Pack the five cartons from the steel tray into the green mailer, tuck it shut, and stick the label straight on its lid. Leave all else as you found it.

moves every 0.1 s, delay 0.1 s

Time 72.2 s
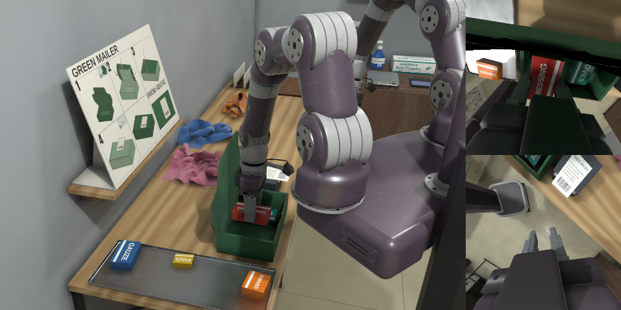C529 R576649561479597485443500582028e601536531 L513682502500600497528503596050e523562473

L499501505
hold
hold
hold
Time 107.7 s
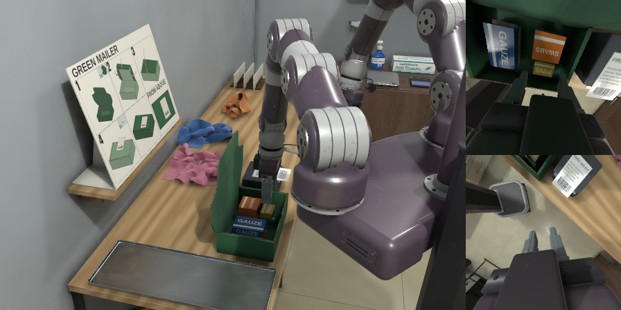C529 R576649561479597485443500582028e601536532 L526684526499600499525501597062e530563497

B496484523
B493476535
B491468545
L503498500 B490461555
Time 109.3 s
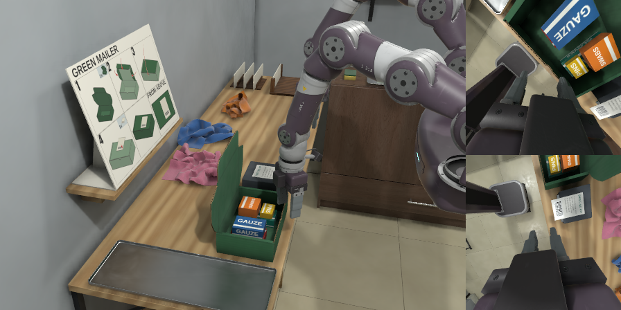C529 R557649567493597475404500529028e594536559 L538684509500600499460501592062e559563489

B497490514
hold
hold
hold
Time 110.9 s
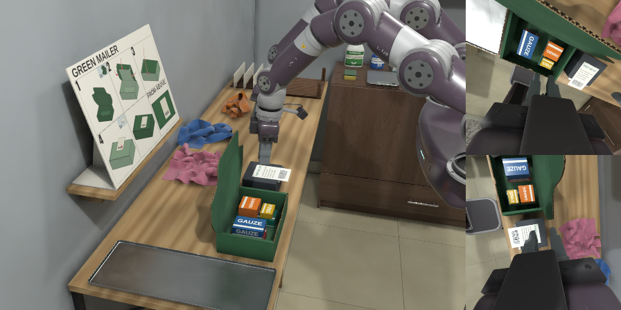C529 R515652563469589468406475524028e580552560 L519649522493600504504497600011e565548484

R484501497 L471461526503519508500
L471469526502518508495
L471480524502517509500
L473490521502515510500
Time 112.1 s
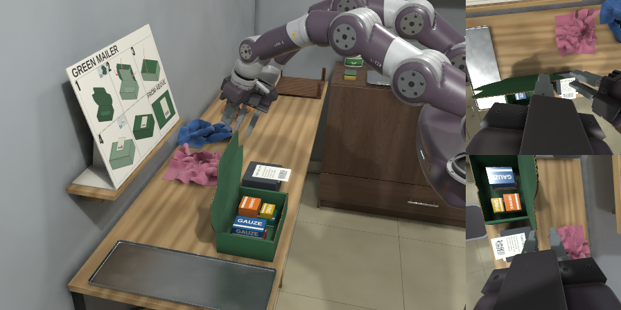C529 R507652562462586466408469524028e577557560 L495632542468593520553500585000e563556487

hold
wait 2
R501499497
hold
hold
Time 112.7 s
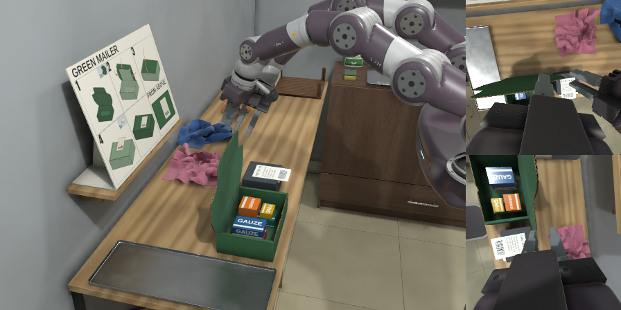C529 R506652562462586466408469524028e577557560 L495633542468593520553500585000e564556487

R501498498
hold
hold
R502512494499500495500 L501507499
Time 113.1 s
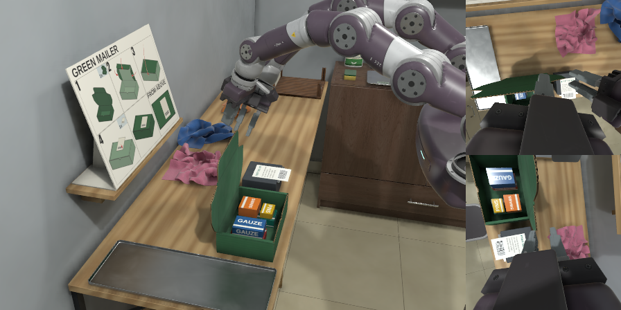C529 R506652562462586466408469524028e577557560 L495633542468593520553500585000e564556487

R502525490498501490500 L500514500500499500500
R500528488497501489500 L500518500
R500525488497501490472 L501517499
R508515490499500494500 L502510499
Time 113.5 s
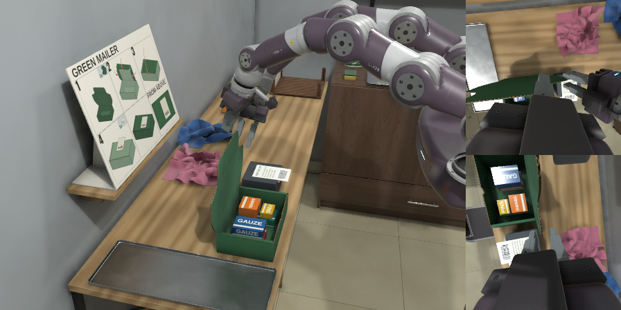C529 R506662558474589463405483526027e573566559 L495639542469593519552500585000e563560488

R516504492
R513501494
L501499498
R501500498
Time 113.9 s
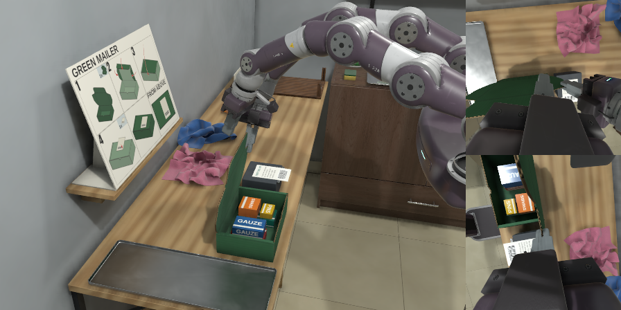C529 R511665556477590463404486526002e573567558 L495641542468593519552500585000e563561489

hold
hold
hold
L513499496
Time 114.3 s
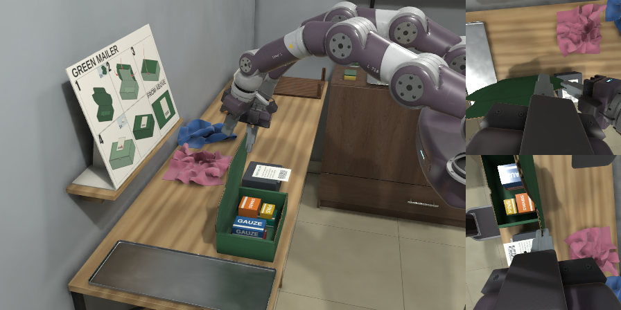C529 R511665555477590463404486526002e573567558 L495641542468593519552500585000e562561489

L524500493
L529500491
L529501491
L527506491500500500500
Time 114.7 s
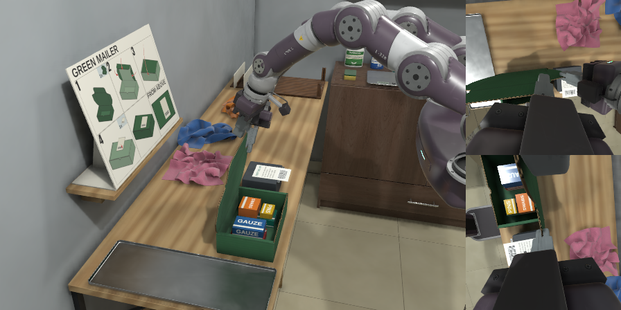C529 R511665555477590463404486526002e573567558 L505641540468593520552500585000e566552488

L525511492
L522519493
L517525494
L510529496
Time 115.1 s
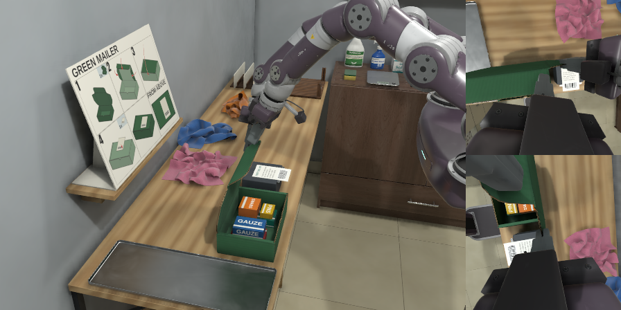C529 R511665555477590463404485525002e573567558 L514647538467592520552500585000e570547489

L503528497
L501518498
hold
hold
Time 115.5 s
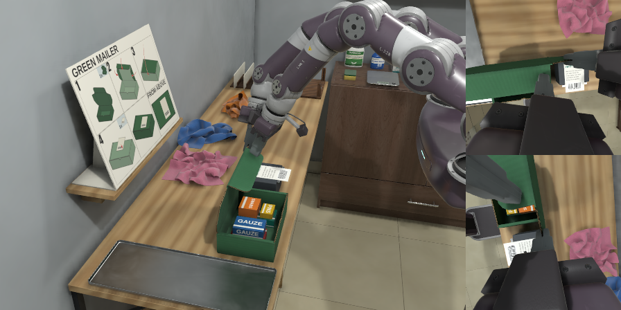C529 R511665555477590463404486525002e573567558 L515655538467592520552500585000e569552491

hold
L501489498
L499474496500500500510
L495464490500504501507
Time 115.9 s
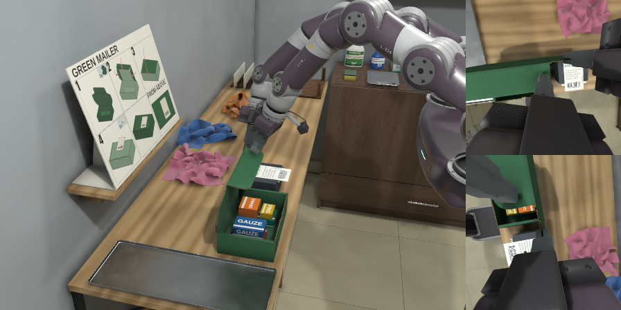C529 R511665555477590463404486526002e573567558 L515651537468593520552500585002e569551490

L491462482499509502500
L489473474499513503500
L489486469499516503507
L490494469499515504500
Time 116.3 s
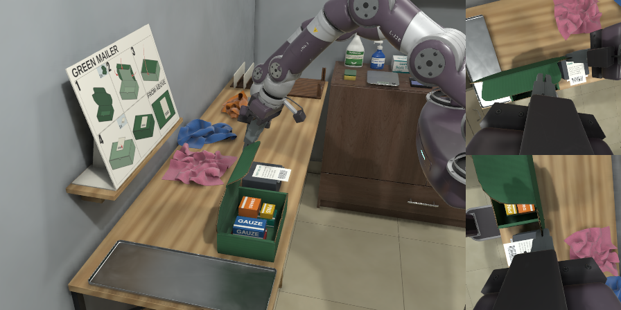C529 R511665555477590463404486526002e573567558 L511639529467591524565503576004e570540483

L492496473499513504500
L494497477499512503500
R501500499 L495498480499511502505
L494498480499511503500
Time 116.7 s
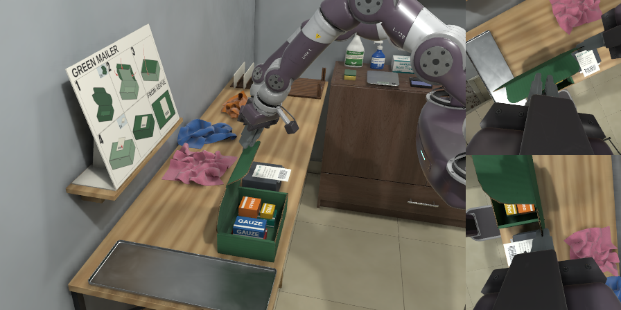C529 R511665555477590463404486526002e573567558 L508637518468590529578508562016e568536474

R501500499500500500500 L494498479499512503503
L494498477500513503500
L493499475500514504503
L492500471499516504500
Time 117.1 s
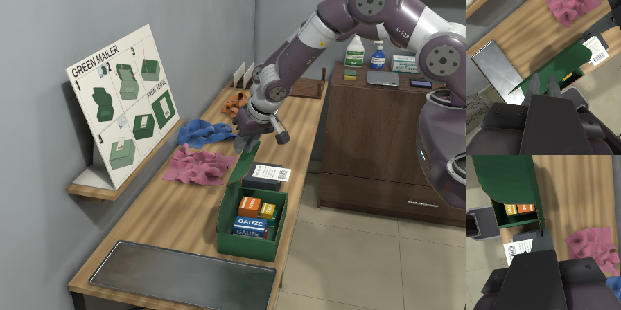C529 R511665555477590463404486526002e573567558 L504637508469589534588512547022e565535468

L491501467499518505505
L489503462499521506500
L488507457498524507500
L486516453498527507500
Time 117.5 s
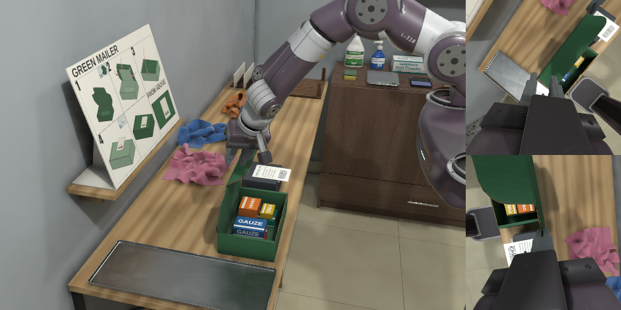C529 R511665555477590463404486526002e573567558 L499638493473587541596520519027e561536457

L486526455498529508500
L488531472498524507500
L492528491499517505500
L497517500499509503500
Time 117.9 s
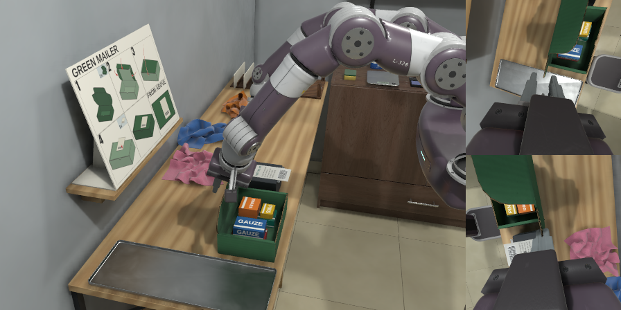C529 R510665555477590463404486526002e573567558 L493650478482586548594530481027e552547446

hold
hold
hold
L501500500
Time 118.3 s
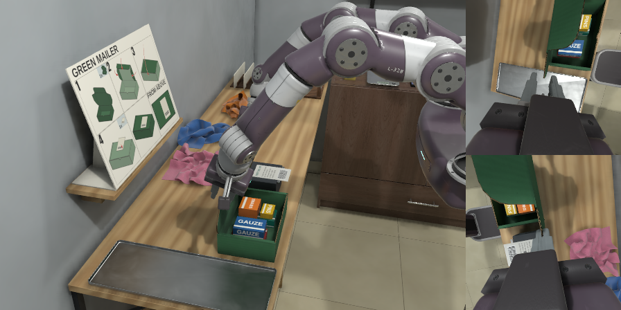C529 R511665555477590463404486526002e573567558 L493652478483586548592531477027e550552445

hold
L500506501500499497500
L499516504499497493500
L499524507498497490500
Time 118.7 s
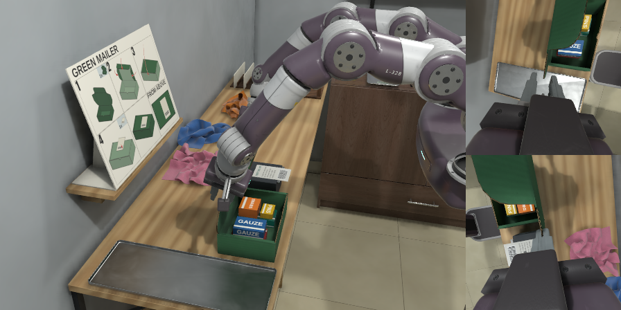C529 R511665555477590463404486526002e573567558 L492655479485587548593528478027e549553445

L500526510497498489500
L501520508497499491500
L502509504
hold
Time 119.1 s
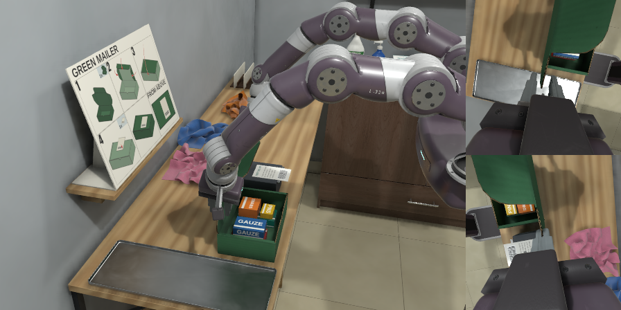C529 R510665555477590462404487526002e573567558 L492665482497590544597513479027e545565449

hold
L501498500500500500473
hold
hold
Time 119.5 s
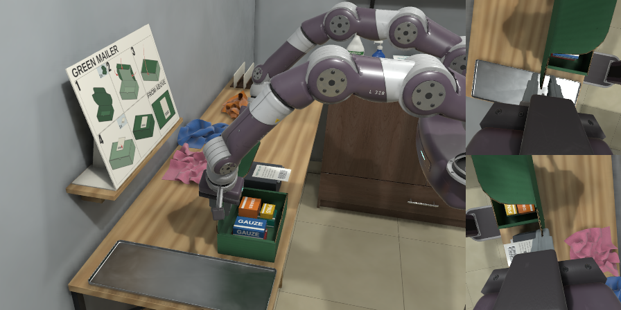C529 R511665555477590463404486526002e573567558 L492665482497590544597513479007e545565449

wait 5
L502500501
hold
hold
R504500498497516499500 L506500502502485498500
R508501496495532498500 L509500502503470496500
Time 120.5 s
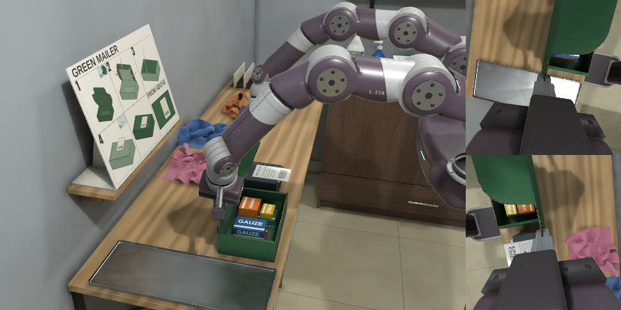C529 R510665555477590463404486526002e573567558 L492664482497590544597514479002e545565449

R509501494495536498500 L511500503503467495500
R507500493496533497500 L511500504502468495500
R505499492496530497500 L509500506502470495500
R504499491497528497500 L508500506501472496500
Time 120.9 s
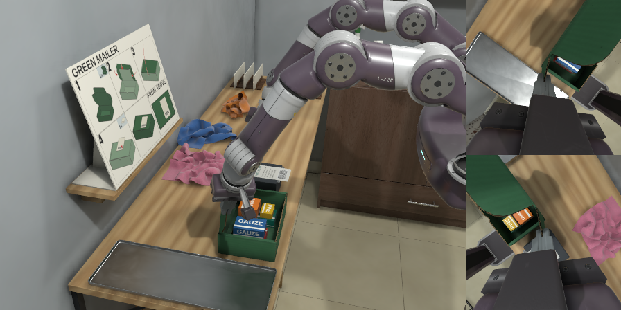C529 R514665553463589472428492569002e576559555 L495665483481588542596508527002e548558451

R504499492498524498500 L508500506501476497500
R504500493498520499500 L508500505501481498500e505495511
R503500493499517500500 L508500505501483499500e503495511
R503499493499516500500 L507500504501484499500
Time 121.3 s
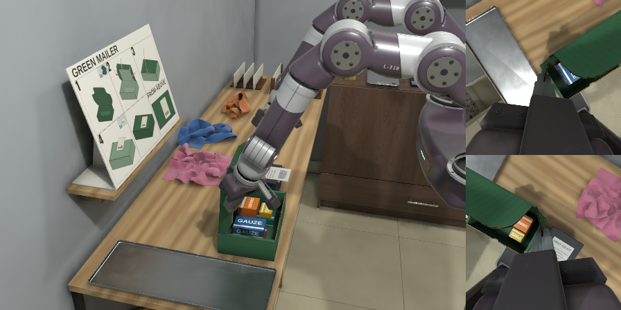C529 R515665550457589484459497591002e577556549 L498665485469589535580504560002e552555455

R503499494499514500500 L506500504501486499500
R502499495499513500500 L506500504501487499500
R502499493499519501500 L506500506501482499500
R502499490498525501500 L507500508501475500500
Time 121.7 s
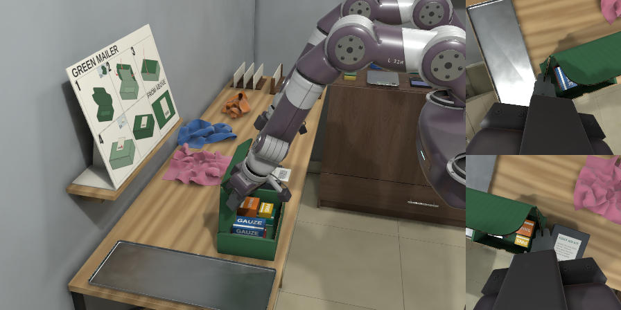C529 R515665548454589493481498598002e579555544 L499665487463588528564502577002e555554459

R501499488498530501500 L508500509501469500500
R500499488498533501500 L508500511502467499500
R500500490498528501500 L506500509502472500500
R499500492498520502500 L504501506502480501500
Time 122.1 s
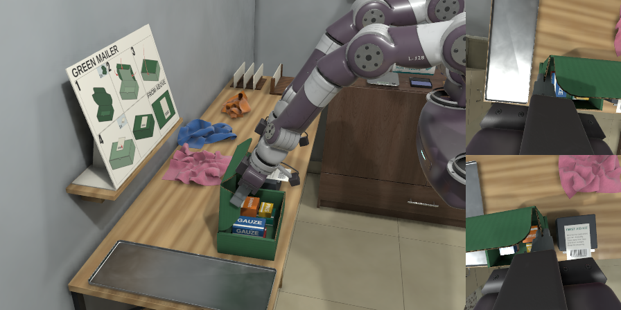C529 R515665543455588513526499597003e584559534 L502665491454588511524501597002e568560465

R502501495499512503500 L504502503502488503500
R504502497501506505500 L505502500502494505500
R506502499501502505500 L506503499502498505500
R508502499501500505500 L507503498502500505500
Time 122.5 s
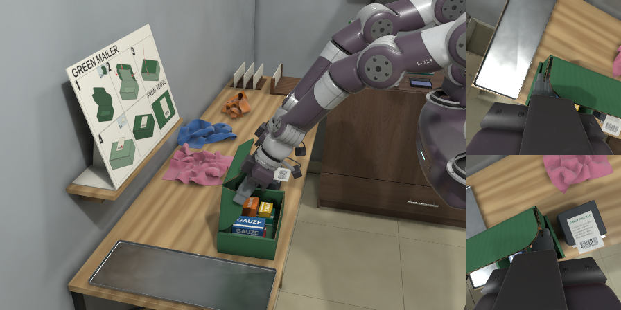C529 R515666541454586522545502589002e588563529 L503665493449586503503498600002e575566466

R507503499501500506500e509507501 L507504498502500505500e512511495
R508503499502501506500e500501500 L507504497501499506500e512510496
R509504500503501506500e499498498 L507505495501499507500e508506498
R509504500502500507500 L508505496502499507500e503500501
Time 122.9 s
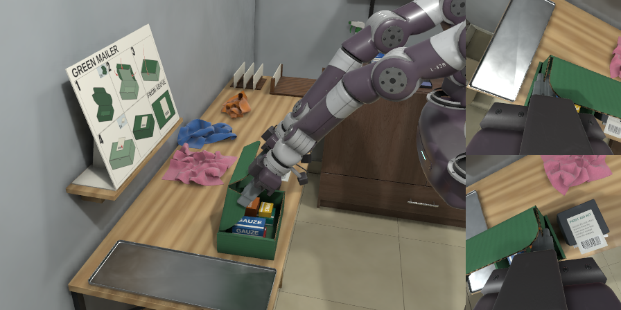C529 R518667540446580524546504589002e593566528 L505667492441580505503496600002e581571463

R510505501502501507500 L509506495501498507500e499499505
R510506499503501508500e512513497 L510506496502499508500e498500506
R509505498503501509500e504509496 L509507497503500508500e497502505
R509507499503501509500e500509496 L508508497503500508500e499507505
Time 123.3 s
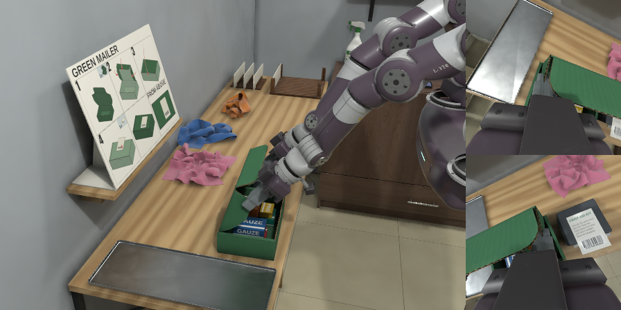C529 R521669540436572526544506589002e598571527 L508668492431572507504494600002e583571464

R509509499504499510500e497511496 L509510496502500510500e499511505
R510510499504498512500e495515496 L510511495502501512500e498515506
R511511499505498512500 L511512495502502513500
R511512500506497512500 L511513495501503513500
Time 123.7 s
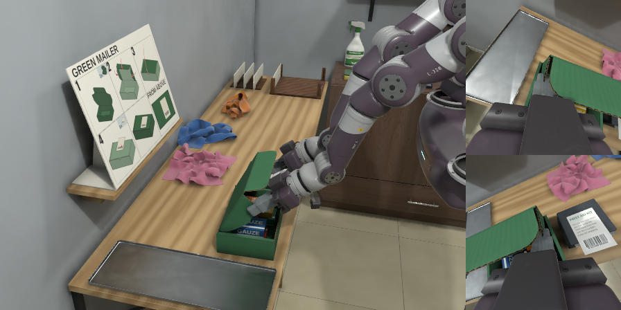C529 R524673539425559529542510590002e597576525 L511672491420559511507491599002e583576467

R510513500507497513500 L510514495500503514500
R510514500508497514500 L509515496500504514500
R509514500508497513500 L508515496501504514500
R507513500507497513500 L508515496500503514500
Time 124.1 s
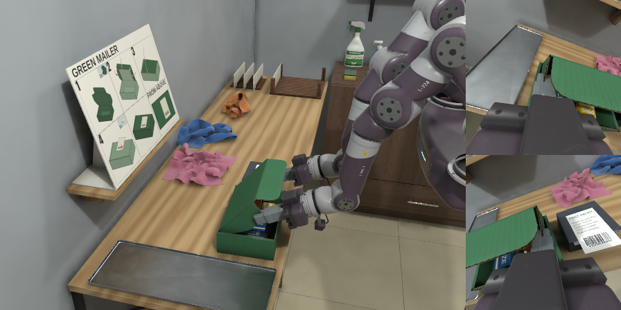C529 R528678539413539529535509593002e598589524 L515677489409539516514492599002e584589467

R507513500507497512500 L507514496500503513500
R506511500507498510500 L506513497500503511500
R504507500504499506500 L505508498499502506500
Re479503497 Le486504511
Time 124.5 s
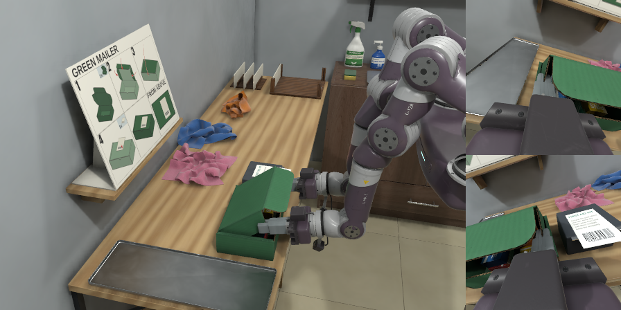C529 R530684539406519528529505595002e599605524 L517683488404518520520495598002e585605467

L503502499500500499500e485498512
hold
hold
hold
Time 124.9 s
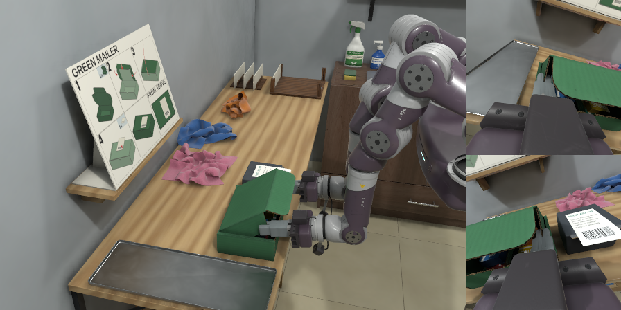C529 R531684539405517527529505596002e594607523 L517683488403516520520495598002e582606470

L502502499499500499526
hold
L501501500
hold
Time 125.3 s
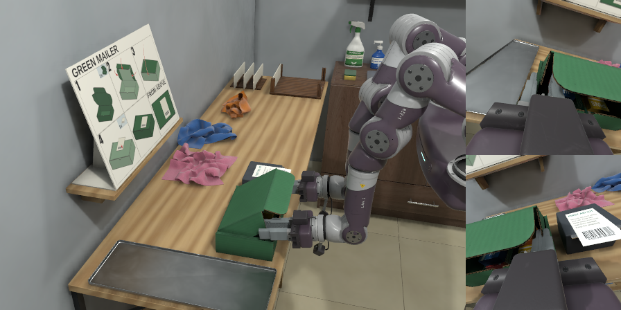C529 R531685539406518528529505596002e594606523 L518684488404517520520496598028e582606470

L502499499500502500500
L510497497500506500500
L519496494500511500500
L521495493500513500500e491495485
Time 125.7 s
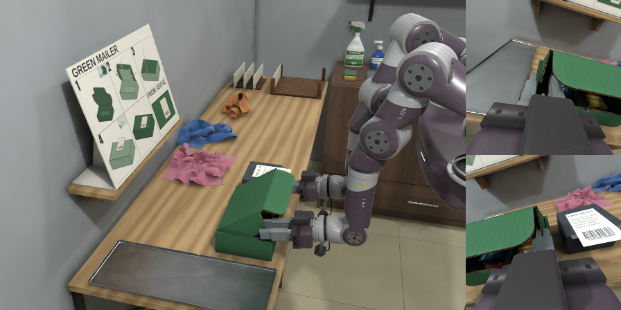C529 R531685539406518528529505596002e594606523 L519684487405518524524496597028e582605468

L519496493500513500500e486497484
L514497491500511500500e484499480
L508497487501509501500e485500475
L503497484500508500500
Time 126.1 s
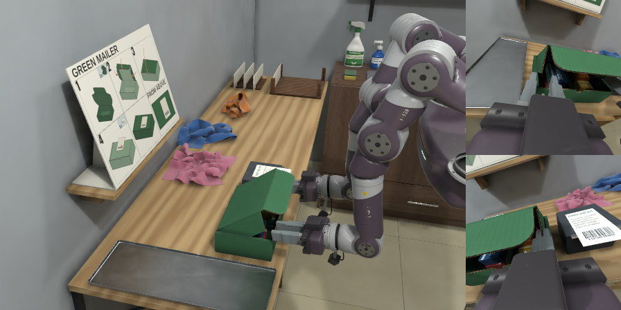C529 R531684539406518528529505596002e594606523 L527682484410518541541496591028e577603461

L499497483499507499495
L495492485497508497500
L493487488494509495491
L492484492491509493500
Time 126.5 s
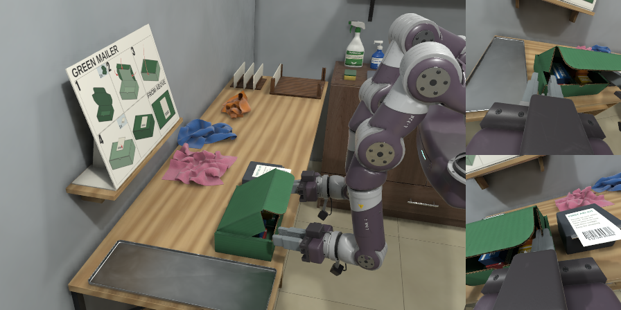C529 R531685539406518528529505596002e594606523 L526681477416521550551497586023e571600448

L492482496489510492494
L492481499488510492500
L491481501487510491497
L490482505487511490500
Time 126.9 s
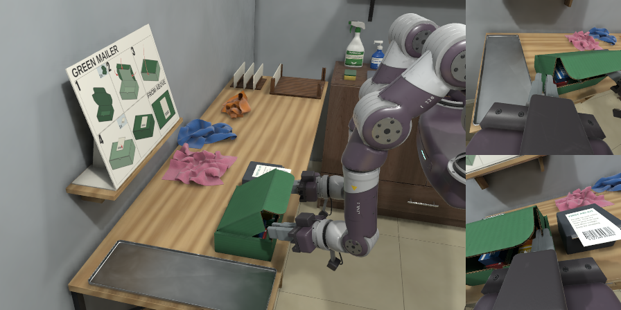C529 R531685539406518528529504596002e594606523 L523673475427538557562503578009e568582441

L490484509488512490495
L490486515488514490500
L489489519488515490500
L489493523490514491500
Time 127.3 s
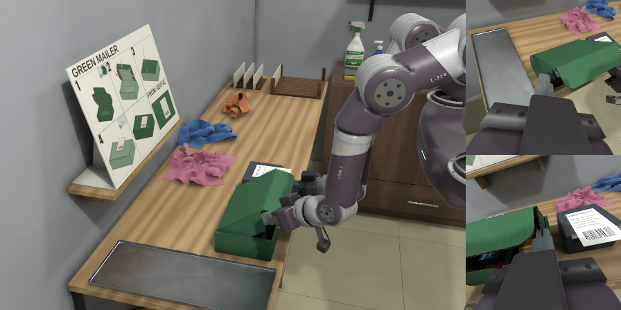C529 R531685539406518528529504596002e594606523 L518667479445559559576506565000e566566443

L490496525491513492500
L491498527493512493500
L493501529494511494500
L493504535494510495500
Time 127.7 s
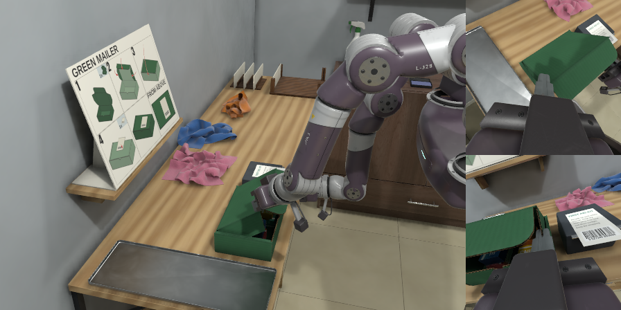C529 R531684539406518528529504596002e594606523 L514666490465573559588503547000e561560449

L492506540495509495500
L493511544
R501499500 L495516544499502499500
L498519531
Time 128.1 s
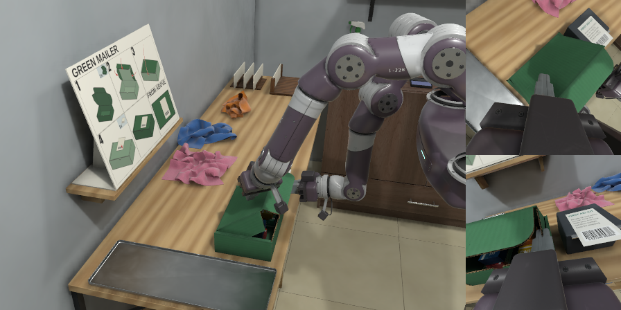C529 R531684539406518528529504596002e594606523 L510670507478579557593500536000e556564461

L500519514
L501511504
hold
hold
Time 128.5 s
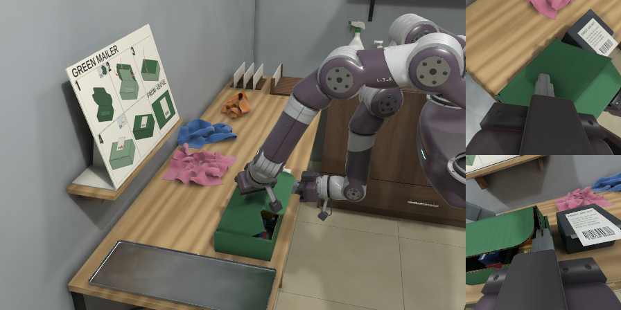C529 R531685539406518528529504596002e594606523 L509676515479579557594500535000e555571467

hold
R501498500500500500526
hold
hold
